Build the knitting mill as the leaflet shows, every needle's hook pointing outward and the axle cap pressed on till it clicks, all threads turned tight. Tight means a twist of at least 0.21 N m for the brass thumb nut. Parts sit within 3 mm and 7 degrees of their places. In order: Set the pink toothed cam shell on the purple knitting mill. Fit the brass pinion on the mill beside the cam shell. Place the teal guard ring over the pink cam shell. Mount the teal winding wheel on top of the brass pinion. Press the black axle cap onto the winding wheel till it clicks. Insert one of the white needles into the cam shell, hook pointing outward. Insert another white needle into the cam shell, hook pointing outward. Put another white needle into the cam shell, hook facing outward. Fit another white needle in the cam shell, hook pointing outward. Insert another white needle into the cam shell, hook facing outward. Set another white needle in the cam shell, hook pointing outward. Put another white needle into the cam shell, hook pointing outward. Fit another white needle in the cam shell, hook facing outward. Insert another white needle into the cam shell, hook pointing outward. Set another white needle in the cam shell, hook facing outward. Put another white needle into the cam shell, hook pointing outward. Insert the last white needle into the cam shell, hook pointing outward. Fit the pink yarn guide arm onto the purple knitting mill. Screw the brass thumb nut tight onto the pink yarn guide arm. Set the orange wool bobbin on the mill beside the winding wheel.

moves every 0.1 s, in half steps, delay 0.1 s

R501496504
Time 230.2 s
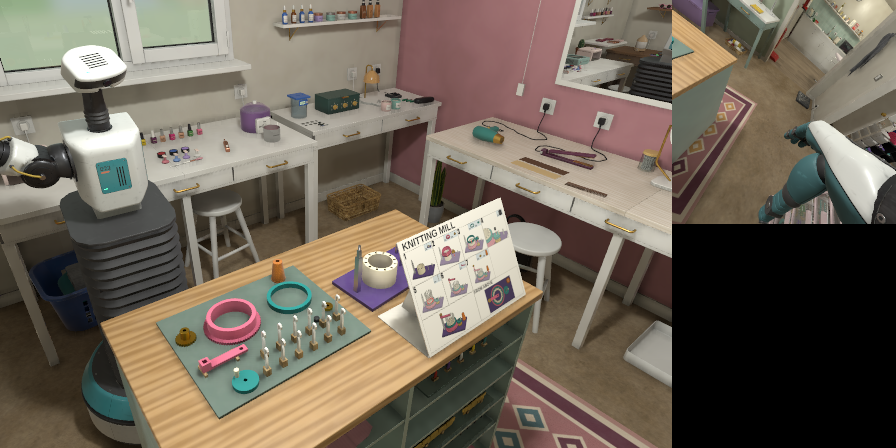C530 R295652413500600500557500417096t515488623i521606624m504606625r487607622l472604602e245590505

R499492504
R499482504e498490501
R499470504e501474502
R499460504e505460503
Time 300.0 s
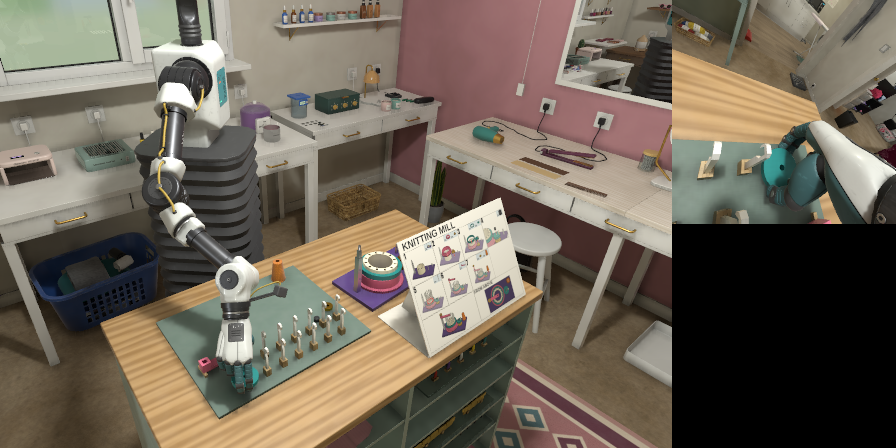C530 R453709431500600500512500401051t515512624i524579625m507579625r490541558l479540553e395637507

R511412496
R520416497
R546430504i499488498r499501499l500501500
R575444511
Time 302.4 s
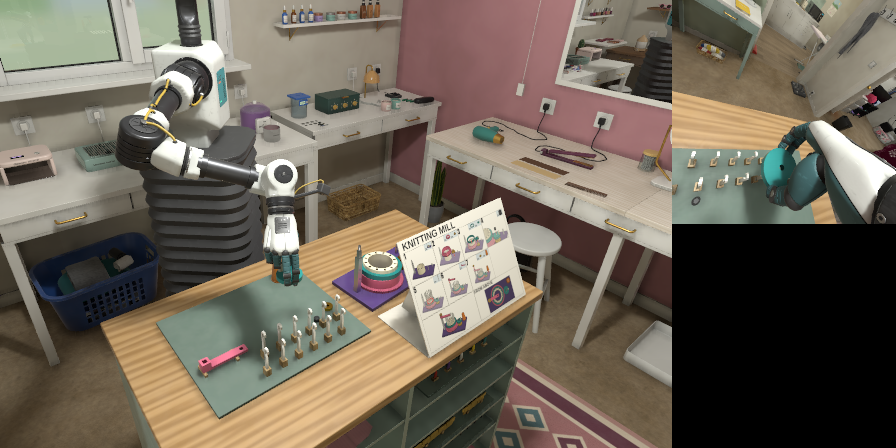C530 R478662466501600500514500401051t515512624i524578625m507578625r490542556l478542551e397596491

Re498504501 B526529557
R524510503e498498501 B529532563
R521510499e498494501 B528531560
R513508494502500499500e498504501 B524528554
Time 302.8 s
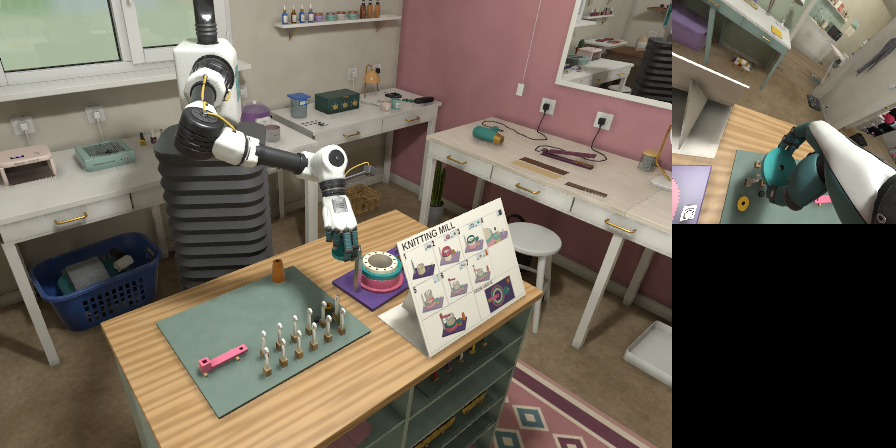C530 R514662494500600500530500405051t515512624i524578625m507578625r490542556l478542551e430593504

Re492520501 B518521542
R500504494 B511512526
R497506492500500500500 B506504512
B509501513
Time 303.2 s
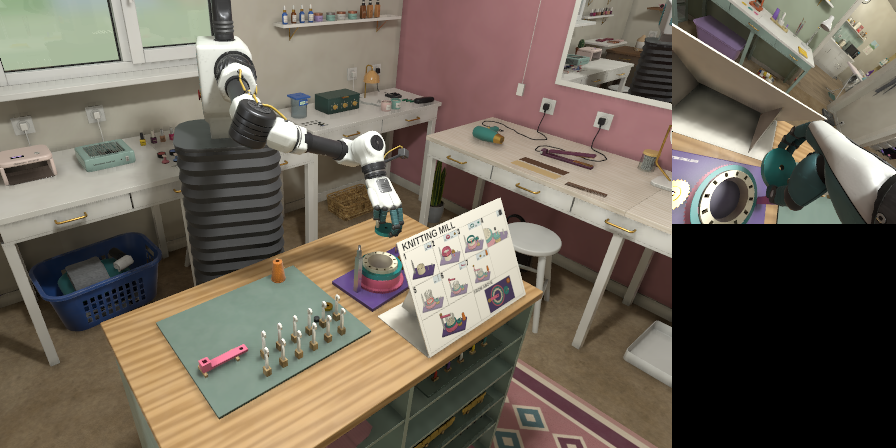C530 R539662520500600500542500409051t515512624i524578625m507578625r490542556l478542551e452598519

B519501527
B529502542
R528508516 B537504553
R530510515e504486501 B541505558
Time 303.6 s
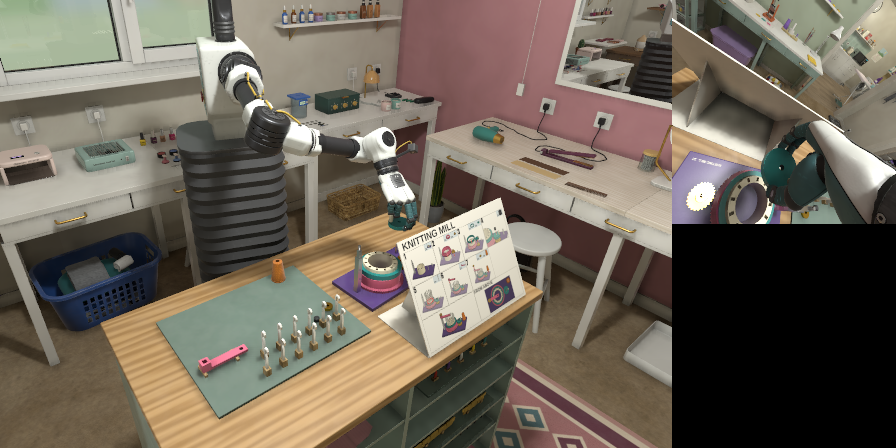C530 R556662534501600501551500414051t515512624i524578625m507578625r490542556l478542551e477596528

R525510511e506474500 B541505559
Re506482500 B537504555
R508506499502500499500 B530503545
R503504497 B521502531
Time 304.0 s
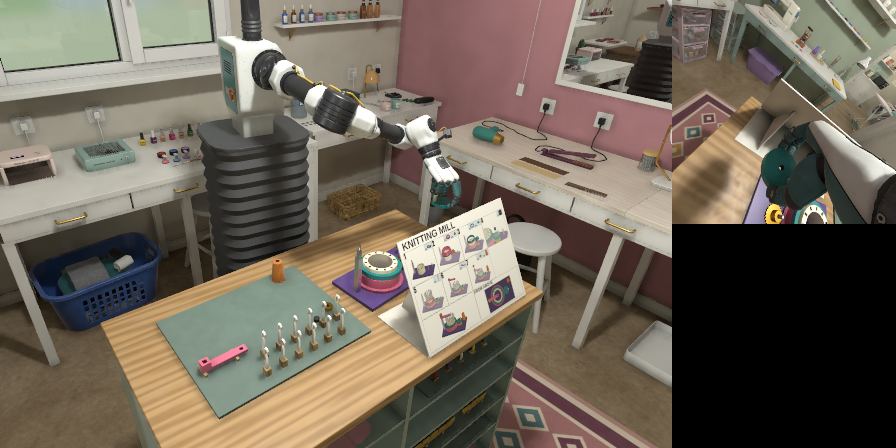C530 R588663566500600500564500423051t515512624i524578625m507578625r490542556l478542551e506591543

R499502496 B510501515
R499502496500500500500
R501502496500500500500e498504501
Re502492499
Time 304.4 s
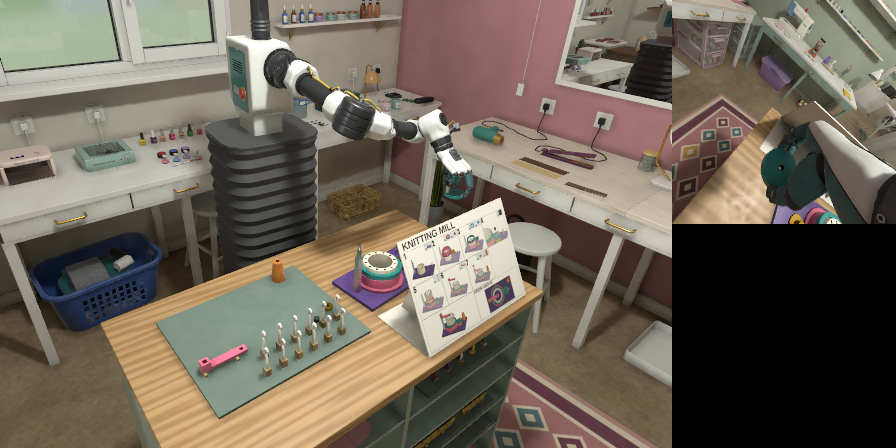C530 R597662577500600500568500427051t515512624i524578625m507578625r490542556l478542551e514599550

hold
R514506510
hold
hold
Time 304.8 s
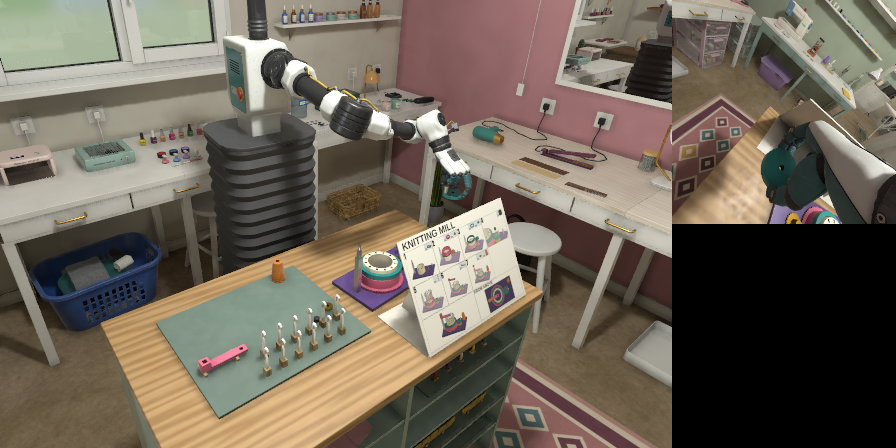C530 R596662576500600500568500427051t515512624i524578625m507578625r490542556l478542551e514598550

hold
Re504494501
R512506504
R516502503e489548504
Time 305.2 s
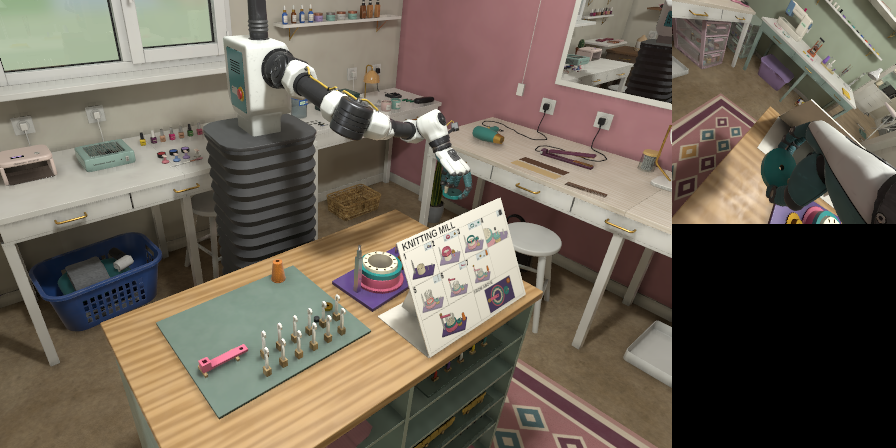C530 R596662576500600500568500427051t515512624i524578625m507578625r490542556l478542551e514596550

R521496506e481616519
R525498517e488630540
R524496522
R520498515
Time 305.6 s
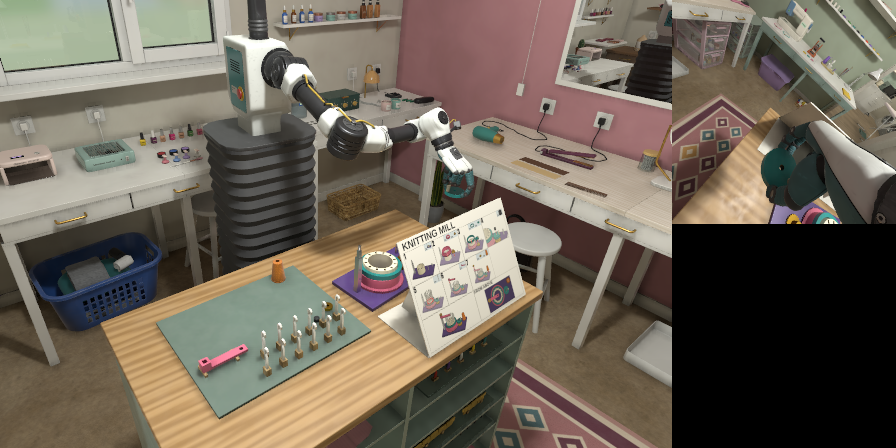C530 R598661577500600500568501427051t515512624i524578625m507578625r490542556l478542551e512616555

R515498506
hold
hold
hold
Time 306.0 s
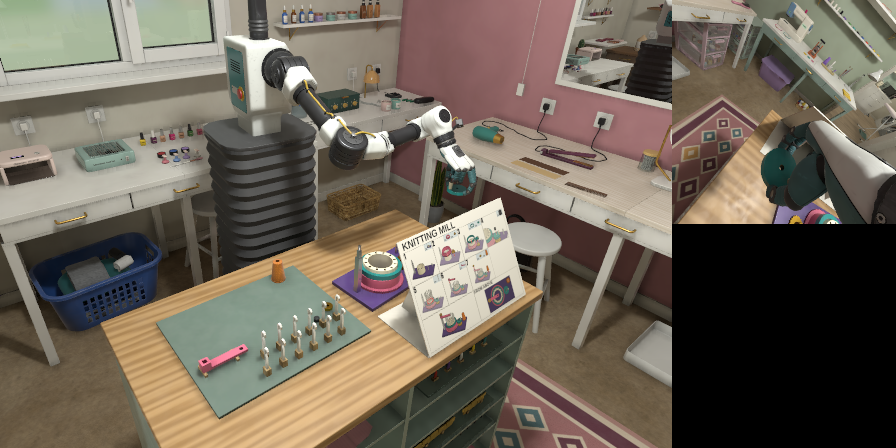C530 R600660579500600500568500427051t515512624i524578625m507578625r490542556l478542551e513623559

hold
R508502504
R508502506
R510502505
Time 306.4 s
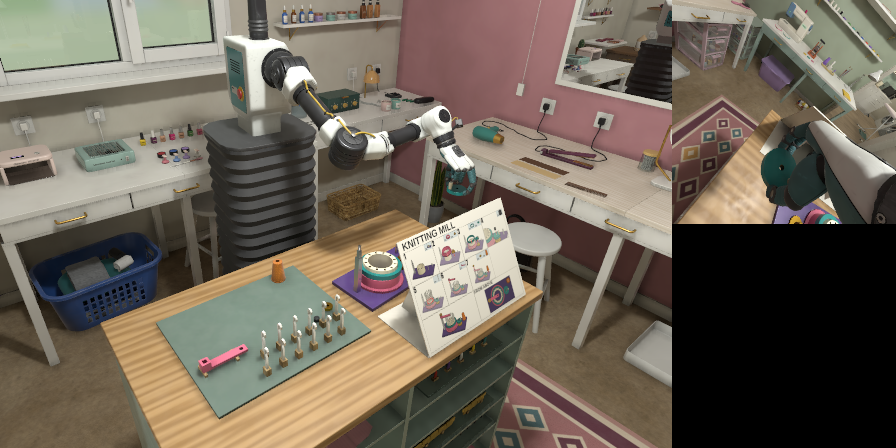C530 R599660579500600500568500427051t515512624i524578625m507578625r490542556l478542551e512623559

hold
hold
hold
R501506496495492510500
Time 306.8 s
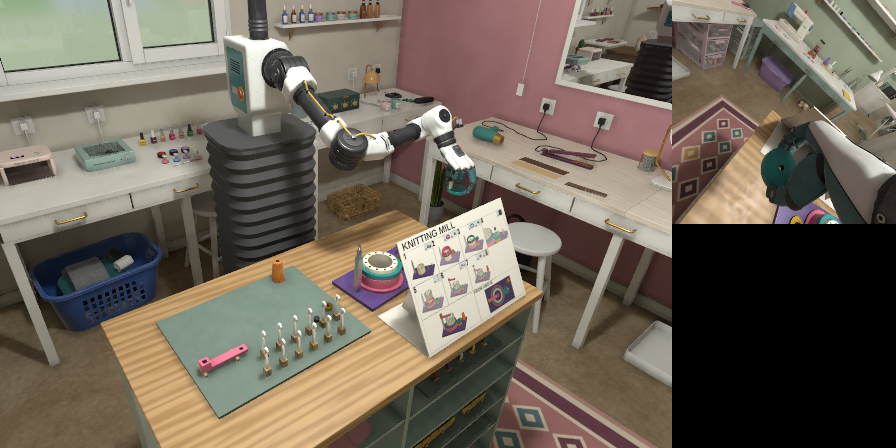C530 R600660579500600500568500427051t515512624i524578625m507578625r490542556l478542551e513624560

R493508492492482520500
R487512485489474529500t501523496m500489498
R481516481487466536500
R479518480488460540500
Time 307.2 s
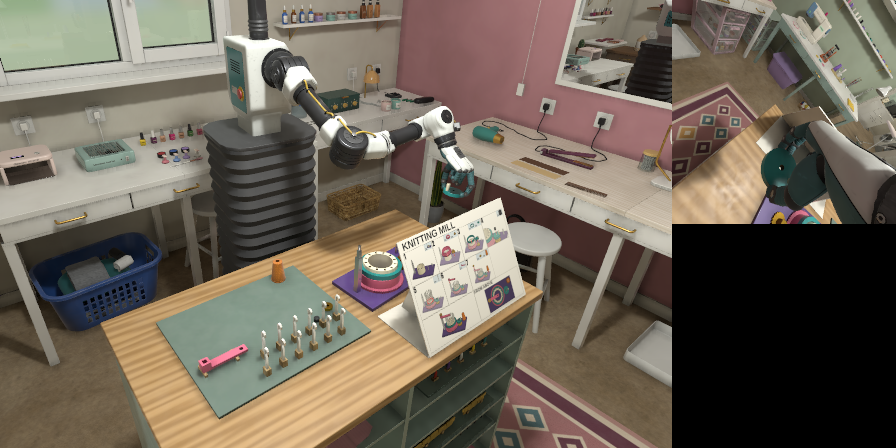C530 R596661576484598492578508437051t515512624i524578625m507578625r490542556l478542551e513622559

R476518478490458541500
R478518478492460539500
R478518478492458539500
R478518478494458540500
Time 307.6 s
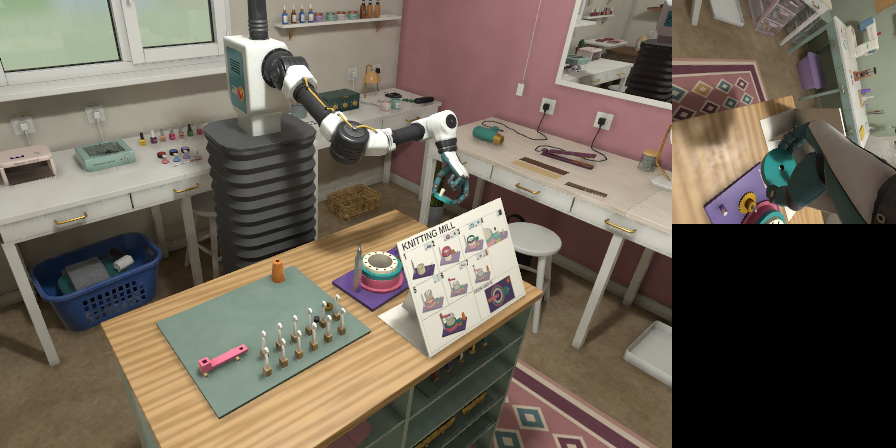C530 R588664570461589476588529462051t515512624i524578625m507578625r490542556l478542551e513618556

R480520477498456539500
R480520477499456536500
R480518479499456536500
R482520478502456537500
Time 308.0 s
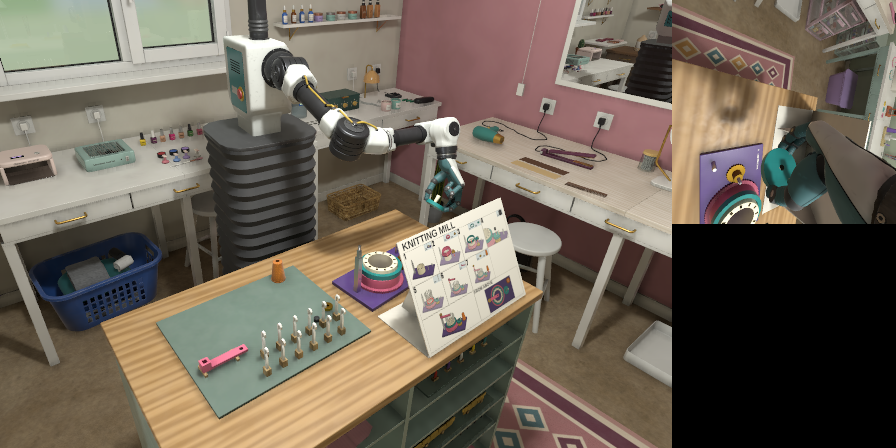C530 R580667564448575459584553491051t515512624i524578625m507578625r490542556l478542551e513614554

R484520478506456536500
R484520478508454535500
R486520477509454535500
R486520477511454534500
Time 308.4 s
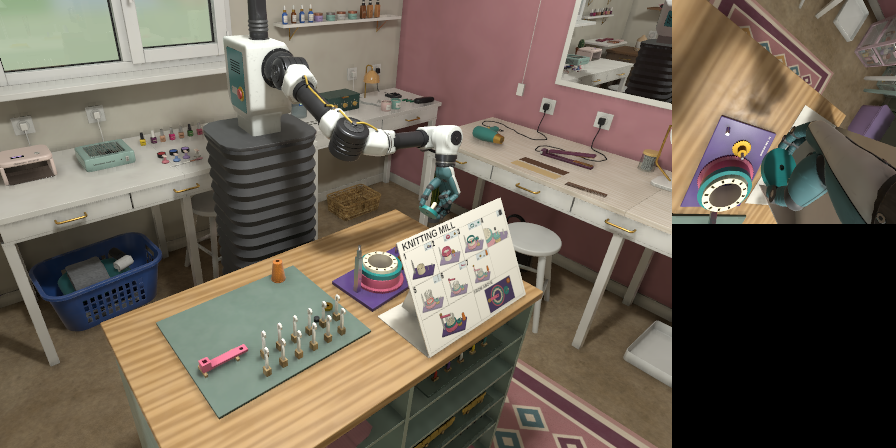C530 R573671558447561442562575523051t515512624i524578625m507578625r490542556l478542551e513615554

R489520478513454532500
R489520478515454531500
R489520478516452530500
R491518480520452527500
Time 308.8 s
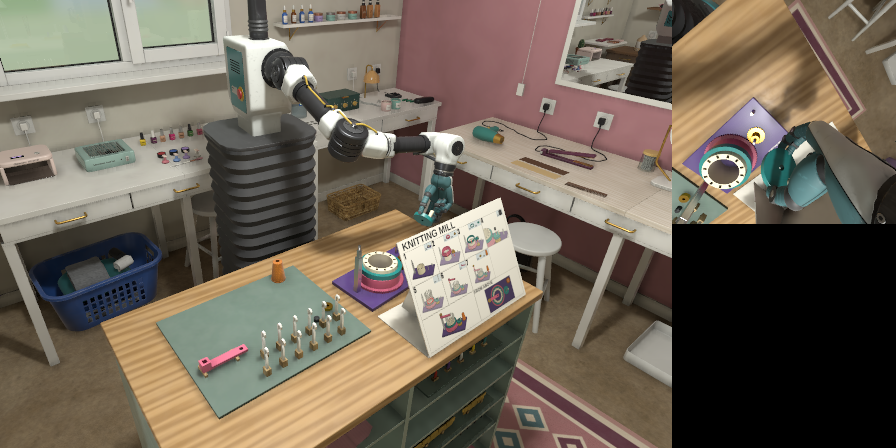C530 R569674553454557432534582545051t515512624i524578625m507578625r490542556l478542551e512615554

R492518482521454527500
R492518484521454527500
R494520483523454526500
R494518483525454525500
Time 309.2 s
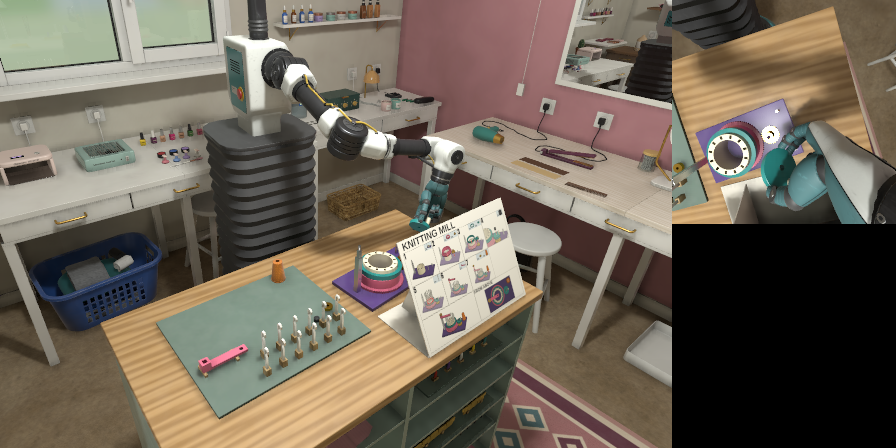C530 R566677549469561427494575566051t515512624i524578625m507578625r490542556l478542551e512613553

R495518485528454522500
R496518487530456520500
R496518489530456520500
R497518491532456519500
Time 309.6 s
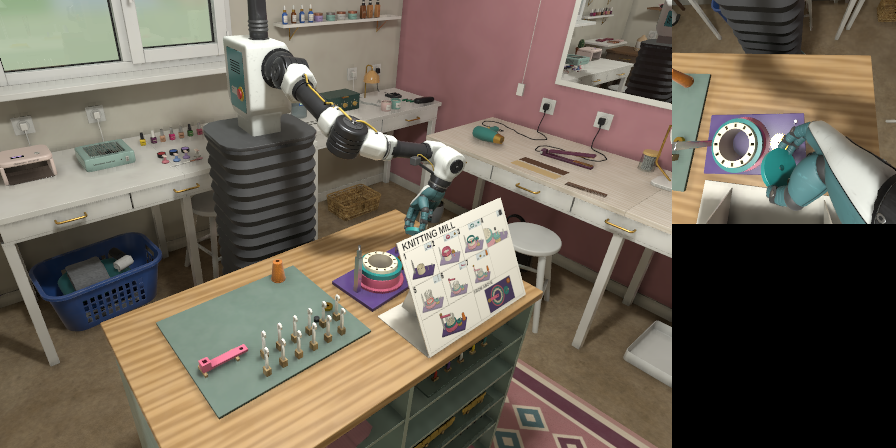C530 R563680546481571432464559572051t515512624i524578625m507578625r490542556l478542551e511612552

R497518492535456516500
R496518495537456515500
R496520495536456513500
R497522497537458511500
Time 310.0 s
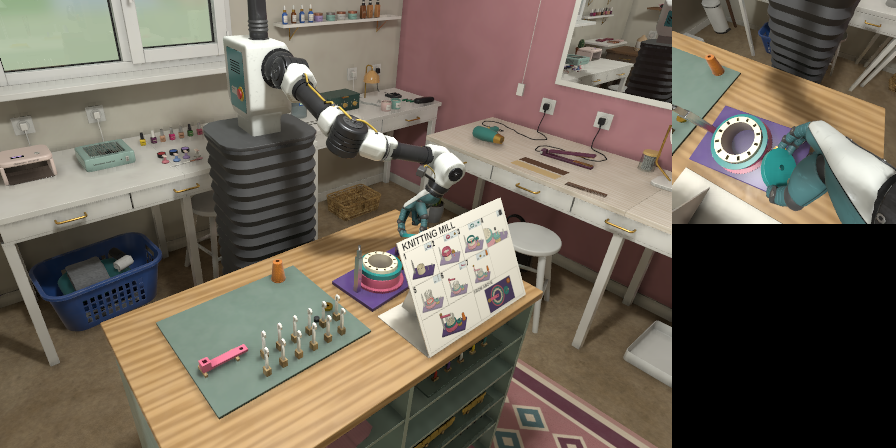C530 R561684546492585449434534567051t515512624i524578625m507578625r490542556l478542551e511611552

R497520499539460510500
R498522501540460508500
R497524503540462506500
R497524503537464504500
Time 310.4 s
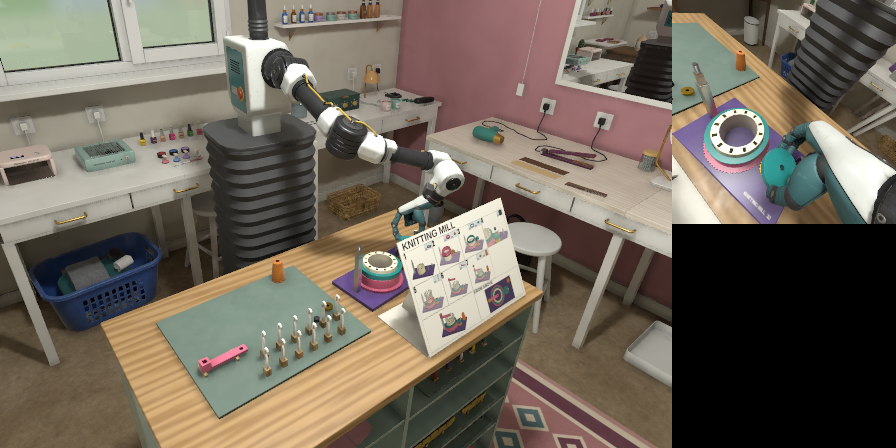C530 R558688547499597474414512550051t515512624i524578625m507578625r490542556l478542551e511612552

R501524504532470502500
R501526504528476501500
R503526503522480501500
R506528500513488500500
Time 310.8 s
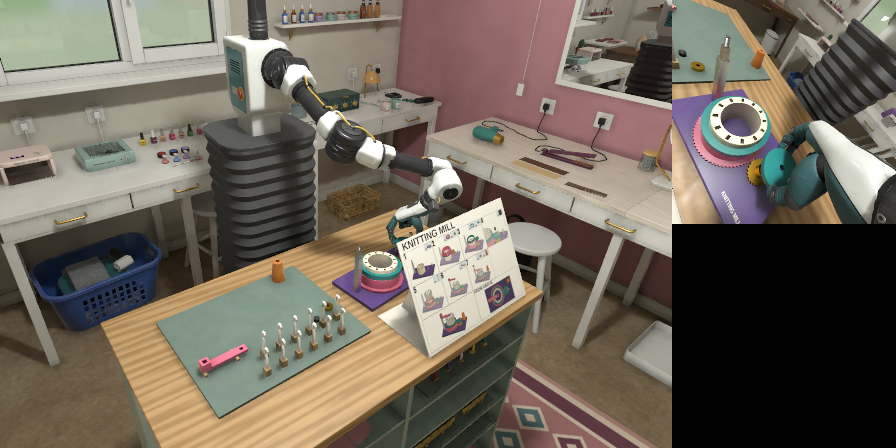C530 R556693549500600497406501533051t515512624i524578625m507578625r490542556l478542551e511616553

R508528497t502523496i498488498
R508520497
hold
hold
